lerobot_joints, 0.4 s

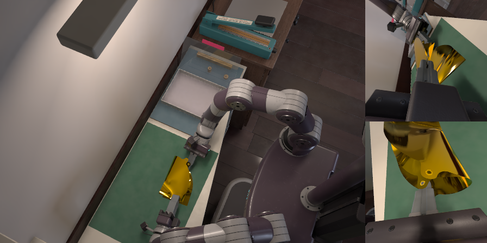R joints -8 34 46 88 -87 -51 -165, 409 35 19, 6 79 -61, 100 -8 0, 0. L joints 35 55 27 87 -120 -85 -64, 394 186 69, 9 -98 -19, -29 15 -94, 2. Torso joints 626. Base. Camera 249 422 1419, 18 -37 -91, -91 -42 0
{"right_j1.pos": -8.0, "right_j2.pos": 33.7, "right_j3.pos": 46.2, "right_j4.pos": 88.5, "right_j5.pos": -86.9, "right_j6.pos": -50.7, "right_j7.pos": -165.1, "right_grip.pos": 0, "left_j1.pos": 34.5, "left_j2.pos": 54.8, "left_j3.pos": 26.6, "left_j4.pos": 87.3, "left_j5.pos": -120.4, "left_j6.pos": -84.9, "left_j7.pos": -64.2, "left_grip.pos": 2, "t1.pos": 626.1, "forward.pos": 0.0, "left.pos": 0.0, "turn_left.pos": 0.0}

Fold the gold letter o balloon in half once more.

{"right_j1.pos": -8.3, "right_j2.pos": 34.1, "right_j3.pos": 46.3, "right_j4.pos": 88.3, "right_j5.pos": -86.9, "right_j6.pos": -50.0, "right_j7.pos": -164.9, "right_grip.pos": 0, "left_j1.pos": 34.9, "left_j2.pos": 54.5, "left_j3.pos": 29.3, "left_j4.pos": 86.4, "left_j5.pos": -120.7, "left_j6.pos": -82.8, "left_j7.pos": -80.9, "left_grip.pos": 1, "t1.pos": 625.6, "forward.pos": 0.1, "left.pos": 0.2, "turn_left.pos": 0.0}
